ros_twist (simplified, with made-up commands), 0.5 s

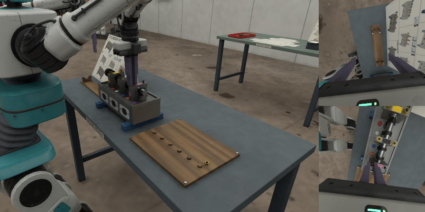R 393 -151 178, 0 0 -100, 100 -3 0, 14. L 443 324 215, 0 0 -100, 99 -15 0, 128. Base. Camera -178 -865 504, 65 63 -43, 70 -71 1

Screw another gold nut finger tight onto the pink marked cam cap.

right_twist: {linear: {x: 0.000, y: 0.001, z: 0.000}, angular: {x: 0.00, y: 0.00, z: -0.01}}
right_gripper: {position: 0.028}
left_twist: {linear: {x: 0.000, y: 0.000, z: 0.000}, angular: {x: 0.00, y: 0.00, z: 0.00}}
left_gripper: {position: 0.128}
cmd_vel: {linear: {x: 0.000, y: 0.000}, angular: {z: 0.000}}
